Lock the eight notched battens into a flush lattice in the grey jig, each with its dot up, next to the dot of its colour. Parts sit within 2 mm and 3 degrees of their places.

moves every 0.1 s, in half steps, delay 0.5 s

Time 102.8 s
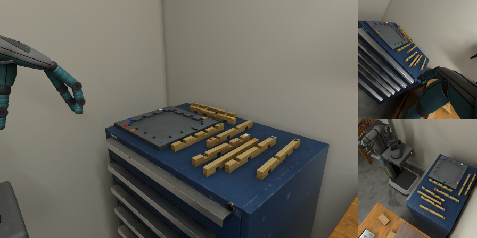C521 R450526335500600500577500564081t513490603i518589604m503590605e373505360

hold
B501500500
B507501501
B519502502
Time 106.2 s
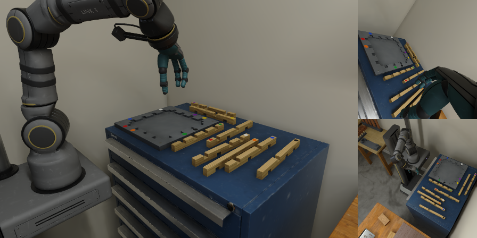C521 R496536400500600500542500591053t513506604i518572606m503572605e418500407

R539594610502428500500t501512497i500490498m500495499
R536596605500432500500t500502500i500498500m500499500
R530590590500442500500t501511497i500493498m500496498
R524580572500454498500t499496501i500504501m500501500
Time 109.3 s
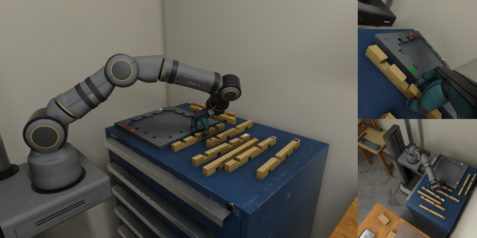C521 R516592451499600501433499574022t513522605i518557605m504555605e460529426

Rt501518494i499489497m500494499
Rt501520494m500494499
Rt501521493
Rt501522492
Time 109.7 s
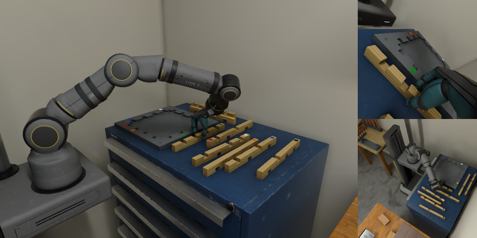C521 R516592452499600500433499574012t513526606i518550606m503550607e460529426

hold
hold
R500478500
R500452502500504500500
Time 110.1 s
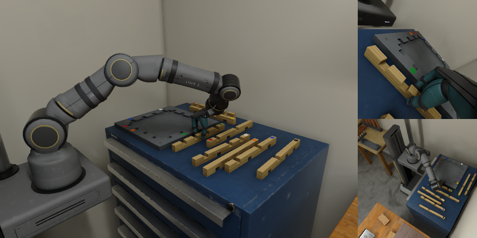C521 R516592451499600500433499574011t513527606i518550607m503550608e460529426

R489430510500516500500
R474428521500532500500e452442505
R455446534500554502500
R442466546499570504500
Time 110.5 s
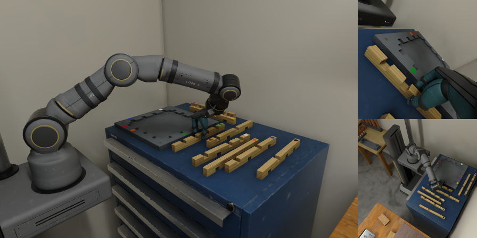C521 R516592451499600500433499574011t513528605i518551607m503551609e460529426

R434486550499578504500
R434494552499580504500
R432498549499582504500
R432500550501582504500
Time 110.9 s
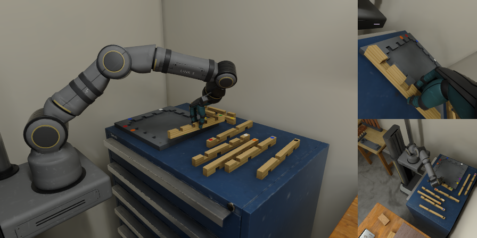C521 R513581454499600500442499582011t512528605i518551607m503551609e456523426

R432502550501582504500
R434506550501582504500
R437510549501580504500
R442514546501574502500
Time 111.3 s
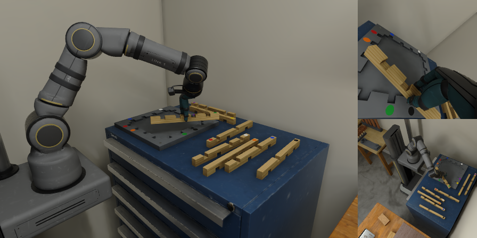C521 R500578464497600501494499600011t512528605i518551607m503551609e434506424

R451520540504564501500
R461524534504552501500
R474526523504536501500
R486524515502520500500
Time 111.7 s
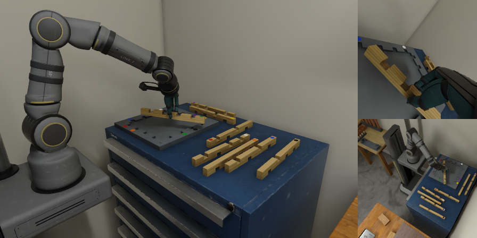C521 R489579472496600503538499593011t512528605i518551607m503551609e421501418

R495516505
R500508502
hold
hold
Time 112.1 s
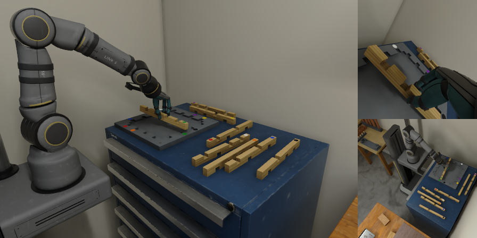C521 R480583479496600506570498572011t512528605i518551607m503551609e413499412

hold
hold
hold
R502500499
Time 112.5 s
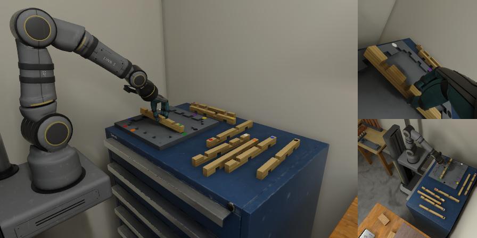C521 R479586480497600506573498568011t512528605i518551607m503551609e412499413

R504500499
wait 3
R499498498502502492500
R497496497506504485500
R496496499506504485500
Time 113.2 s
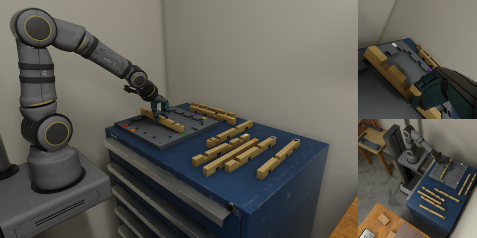C521 R479586480497600506573498568011t512528605i518551607m503551609e413499413

hold
hold
hold
hold
R500504498499500498500
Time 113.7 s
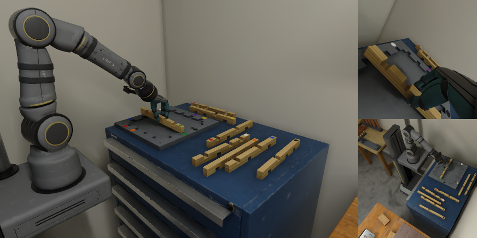C521 R479585480501600508574494567011t512528605i518551607m503551609e412499412

R500508500497500497500
R500510500497500497500
R501508502
R500506500
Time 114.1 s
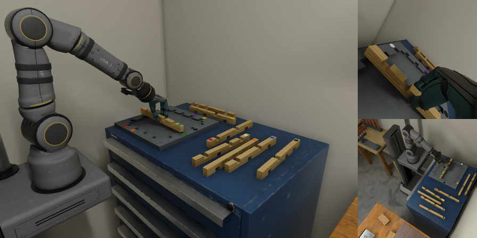C521 R479585480505599509574490566011t512528605i518551607m503551609e411499411

hold
R499502498
R499500498
R500500498
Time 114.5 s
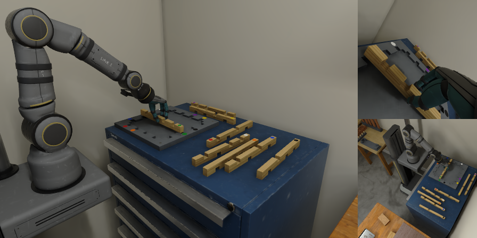C521 R479587480506600507574490566011t512528605i518551607m503551609e411499412

R504500501
R504502501498500500500
R504504501499500498500
R504504501499500498500
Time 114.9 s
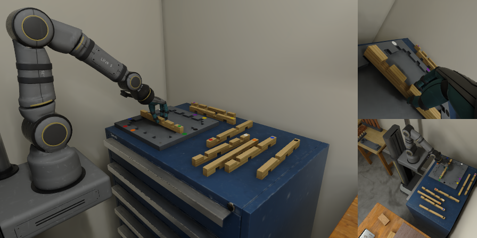C521 R478587480506600507574490566011t512528605i518551607m503551609e411499412

R504504501499500498500
R500502498
R499502496498500500500
R499502498498500500500
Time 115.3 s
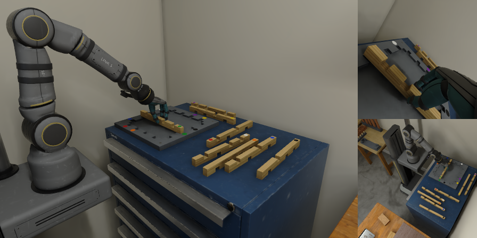C521 R479588480507600507574491566011t512528605i518551607m503551609e411499412

R501504502
R501508502
R500510502
R500508500
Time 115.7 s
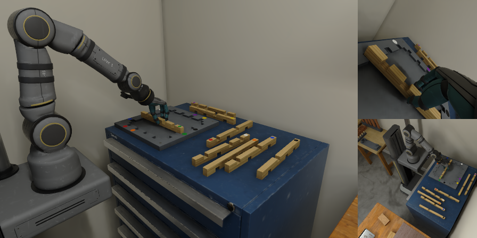C521 R479588480508599506574490567011t512528605i518551607m503552609e411499413

hold
hold
hold
Rt499501500i500494499m500496499
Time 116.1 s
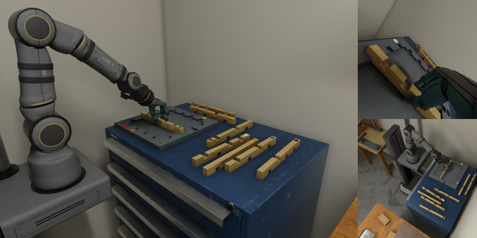C521 R479589480508600505574490567011t512529605i518551607m503552609e411499413

Rt499500500i500499500m500499500
Rt500499500i500501500m500501500
Rt500500499i500502500m500502500
Rt500499499i500503499m500503499
Rt500498499i500503499m500503499
Rt500493500i499506499m501507498
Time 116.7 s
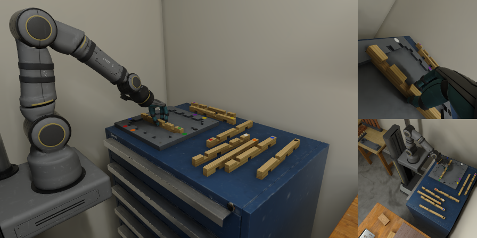C521 R478590480508600505574490567011t512528605i518552607m503552609e412499414

Rt500492500i500507499m501507498
Rt501495500i500504499m501505498
Rm500501498
hold
